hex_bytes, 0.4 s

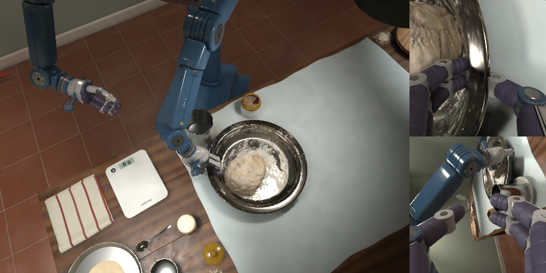R -331 740 488, 91 25 -33, -25 97 3, 28, tips 0 -23 145, 12 22 146, -12 22 146. L -24 955 327, 48 85 -21, -88 46 -14, 5, tips 0 5 142, 12 -17 146, -12 -17 146. Camera 997, -5 90 44, 100 5 0

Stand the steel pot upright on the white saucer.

800800800800800800C628008008008008008008008008008635F690A7B182A7D7FFF80080E80E800800800800800800
